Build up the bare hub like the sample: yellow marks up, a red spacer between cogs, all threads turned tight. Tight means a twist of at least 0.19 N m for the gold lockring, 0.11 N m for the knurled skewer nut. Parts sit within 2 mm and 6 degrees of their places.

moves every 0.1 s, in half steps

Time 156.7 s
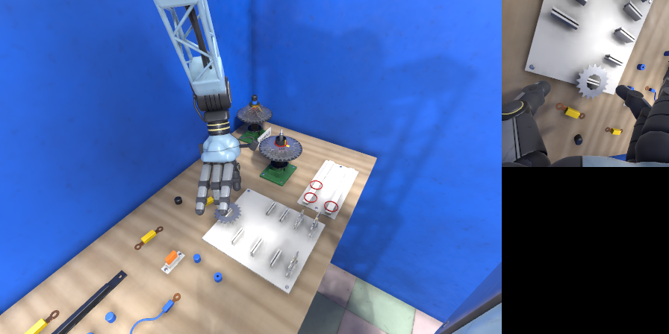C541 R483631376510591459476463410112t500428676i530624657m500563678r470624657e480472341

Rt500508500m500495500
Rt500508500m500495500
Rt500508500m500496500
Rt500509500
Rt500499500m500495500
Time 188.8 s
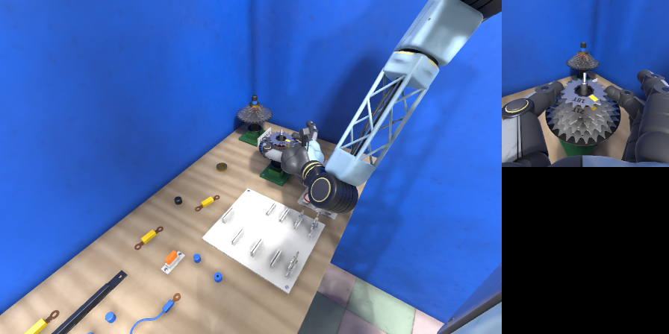C541 R524612415469512594595501531072t500449676i530594676m500544673r470595676e598506383

R498500499
hold
hold
R500500500
hold
R500502500
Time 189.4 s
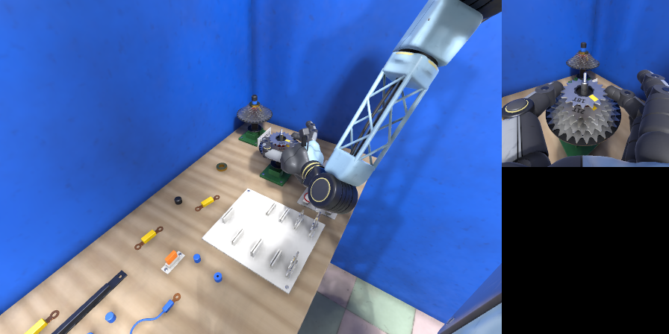C541 R524612415469512594595501531072t500449676i530594676m500544673r470595676e598506383

hold
hold
hold
R500502500
R500506500
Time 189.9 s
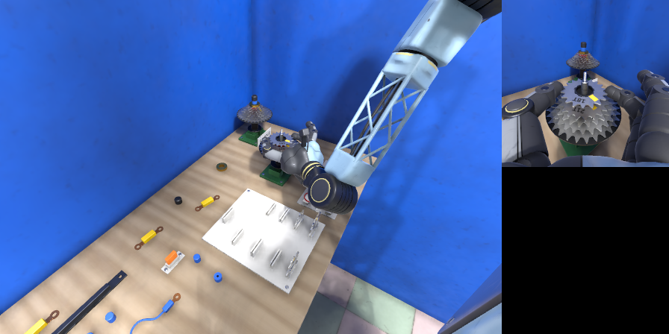C541 R524612415469512594595501531072t500449676i530594676m500544673r470595676e597507383

R500508500
R500510500
hold
R500504500
R500500500
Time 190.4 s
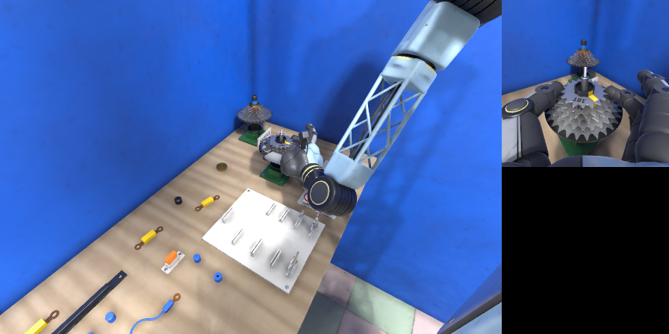C541 R524614415469512594595501531072t500449676i530594676m500544673r470595676e597508383

hold
hold
Rt500506499m500492499
Rt500501500m500499500
Rt500499500m500500501
Rm500500502
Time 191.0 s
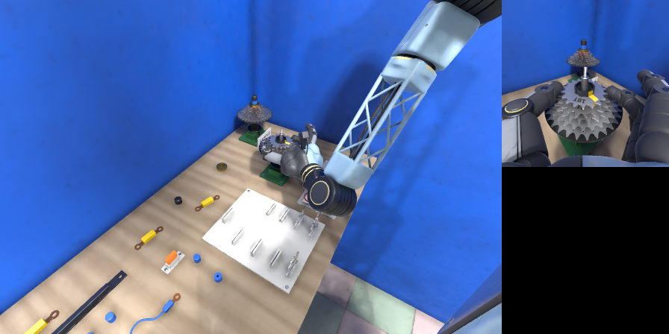C541 R524614415469512594595501531075t500448676i530594676m500546674r470595676e597508383

Rt500499501m500500503
Rt500498501i500502499m500501504r500502499
Rt500493501i500504498m500505503r500504498
Rt500487500i500514493m500507502r500516492
Rt500486499i500522488m500509500r500517491
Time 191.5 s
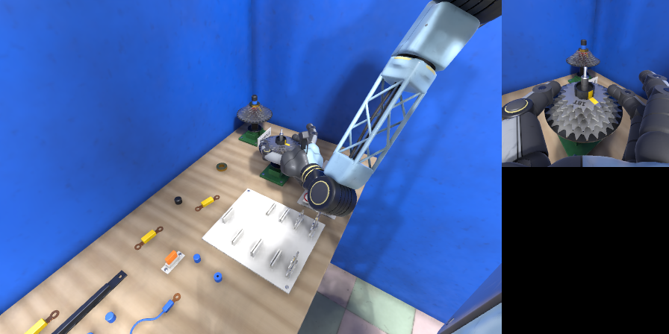C541 R524614415469512594595501531086t500442677i530599674m500551678r470600674e597508383

Rt500488499i500520488m500509500r500516490
Ri500515490r500512491
Ri500509492r500511491
Rt500500499i500506495r500509492
Rt500502500i500504497r500506495
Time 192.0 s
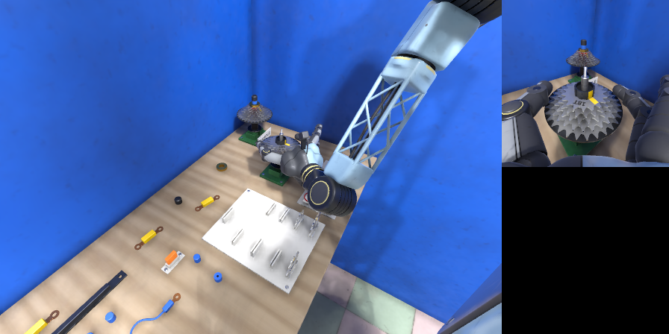C541 R524614415469512594595501531106t500430676i530622659m500559678r470621660e597508383

Rt500502500
R500490500t500508500m500497500
R500472500t500510500m500493500
R510458488496500499500t500513500m500490500
R526452468492500498500t500510500m500489499
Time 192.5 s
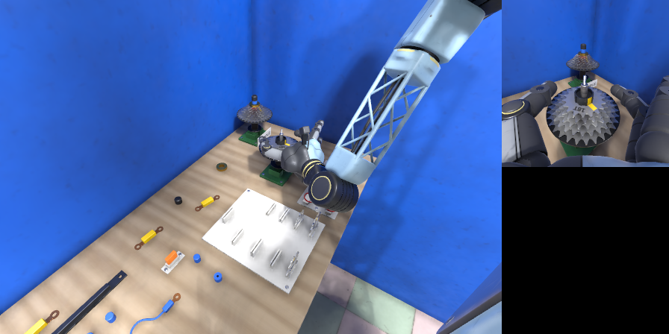C541 R525609414469513594595501531091t500440676i530623659m500554678r470624657e599504384

R539466453480502496500t500508500i500502498m500489494
R545496447460502493500t500506500m500488489
R547520447445502490500t500506500m500491488
R546528451439502488500t500508495
R541532452437504488500t500510490m500497493
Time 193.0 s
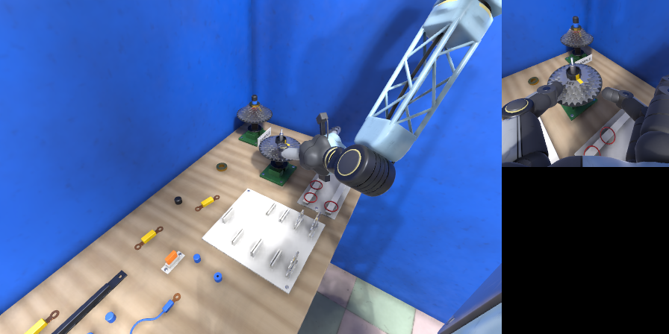C541 R536609401473546584596505528064t500450675i530622659m500537666r470624657e610484384

R539532453436506485500t500511485m500498496
R541534454434506485500t500508493i500502498m500497498
R541534454434506485500t500503502i500499500m500494498r500496503
R540534456434506485500t500498501i500502498m500500499r500500499
R540534457436506483500t500501495m500502500r500501499
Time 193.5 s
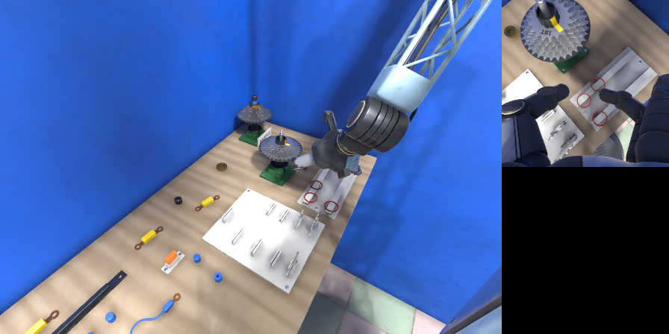C541 R547619388485586548598506519048t500461667i530619662m500532661r470622659e609460382

R537532461440506484500t500500495
R531530465446506484500t500501496
R528530469453506484500i500505496e373456506
R525534472462506487500t500500499e383482507
R525542472471504492500t500500499e406510508
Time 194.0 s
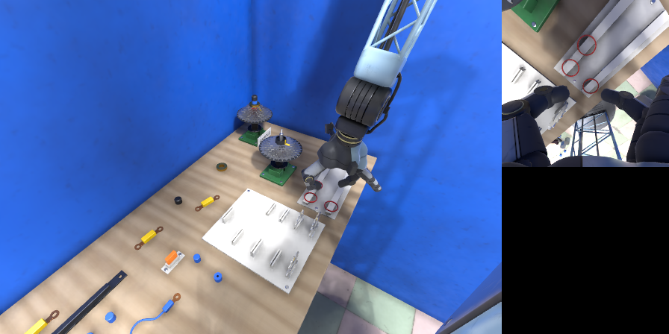C541 R555628378497600508599502512050t500462660i530624658m500535662r470625657e586448384

R521542477481502494500i500501499e435524508
R512538487e464530508
R504526495e486524506
R502512499501500498500e495514503
Re496502501
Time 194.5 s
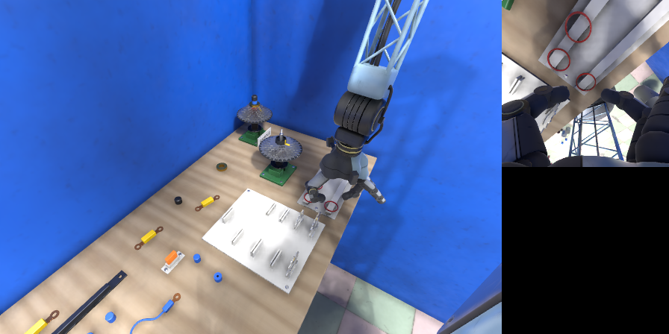C541 R558636375500600500599500511050t500462659i530625657m500535662r470625657e579453385

hold
hold
hold
R500512500
R500524500
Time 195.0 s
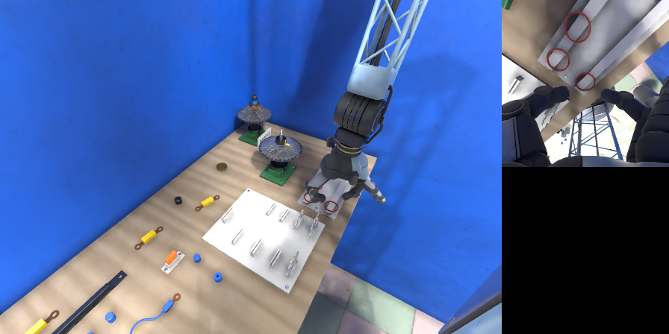C541 R559636375500600500599500511050t500462659i530625657m500535662r470625657e578454385

R502534501
R501536502
R502530501
R500520500
R500510500
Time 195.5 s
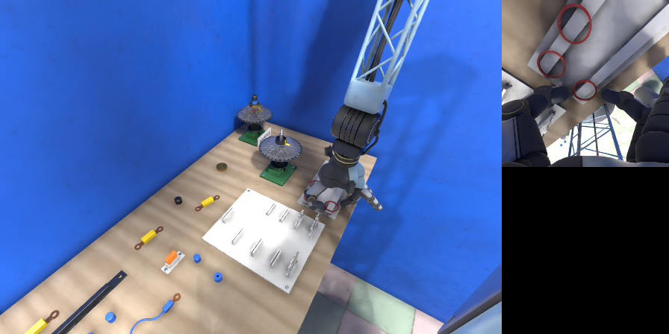C541 R559644375500600500599500511050t500462659i530625657m500535662r470625657e579462387

hold
hold
R502500501t500502498m500498498
R502498501t500505498m500495498
R502498501m500495499
Rm500495500
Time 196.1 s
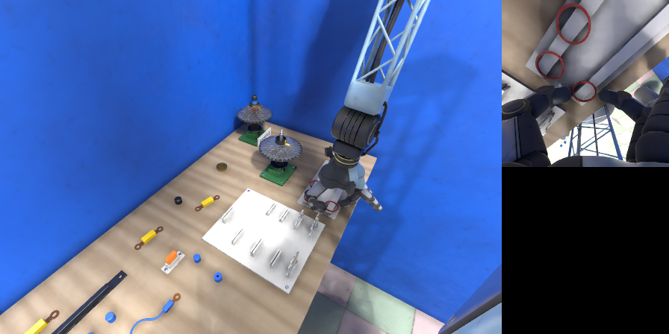C541 R559644375500600500599500511042t500466658i530625657m500531660r470625657e580462387

Rt500502500m500495500
Rt500504500m500495500
Rt500506500m500495500
Rm500495500
Rt500499500m500499500
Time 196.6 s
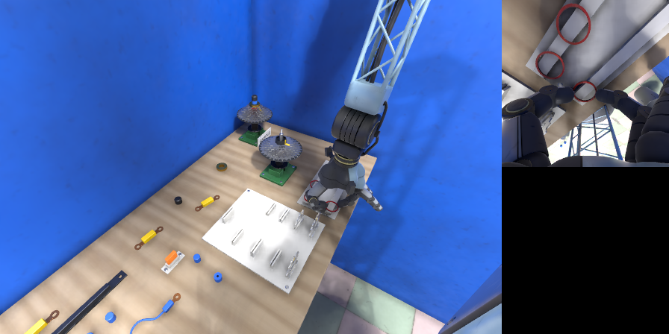C541 R559644375500600500599500511033t500470658i530625657m500526661r470625657e580462387

Rt500500499i500498502m500496498r500497502
R500498500t500501499i500493506m500494497r500493506
R500482500m500495498r500493506
R500458500500498500500t500504499i500492506r500492506
R500430500500494500500i500492506r500492506
R501410498500486500500i500492506m500495499r500492506
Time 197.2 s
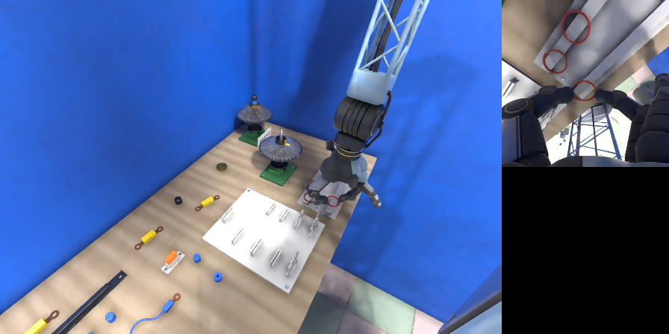C541 R559636375500600500599500512032t500470658i530615665m500525660r470615665e579454385

R500400500500466500500i500492505r500492505
R500402500498450499500i500493505r500492505
R498410499498440499500i500495503r500492505
R498418499498436499500i500495503r500493504
R500422500498436499500i500498501
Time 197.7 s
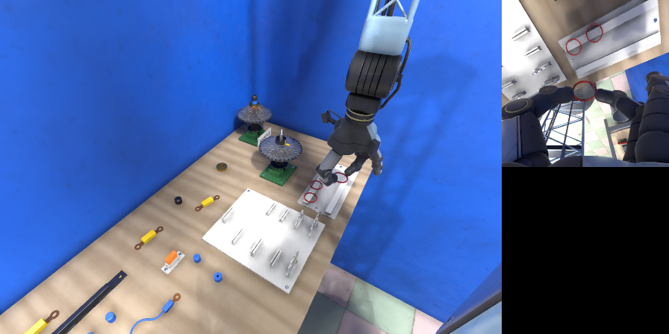C541 R559612375500600501585500553032t500470658i530605671m500525660r470603672e568428377

R499424502498436499500i500498501
R493426508498438499500i500498501
R487428517500438500500
R475438528500438500500
R465452540501436498500i500498501
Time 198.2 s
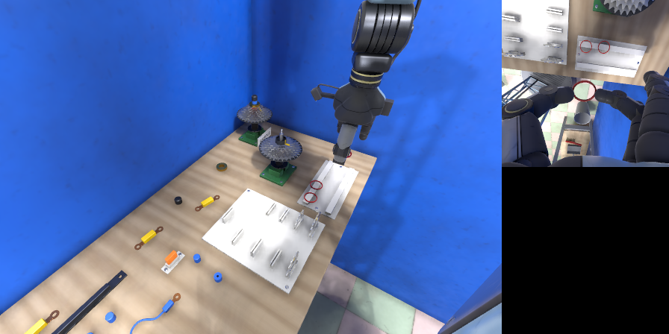C541 R556594378499600500543500590032t500470658i530603673m500525660r470601673e559410365

R456472552499436498500
R450486556498438499500
R450496558500438500500
R451498559500438500500
R450500558500438500500
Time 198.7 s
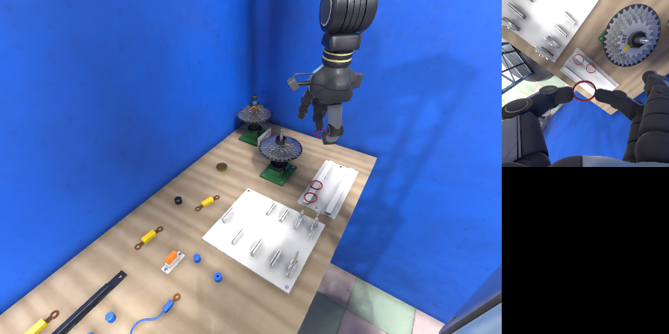C541 R544589392500600500487500599032t500470658i530601673m500525660r470601673e550409363

R447502559500438500500
R449502560502436501500
R451502559502436501500
R449506560500438500500
R447518559500442500500
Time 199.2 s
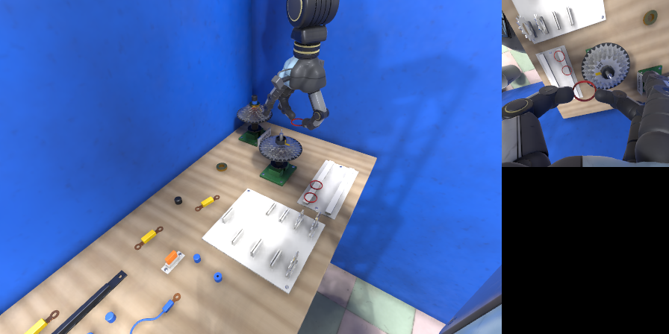C541 R531590407501600500435501576032t500470658i530601673m500525660r470601673e548415366

R450544556501452502500
R462568545501464502500
R478576527500480500500
R490568512
R496552501502500501500
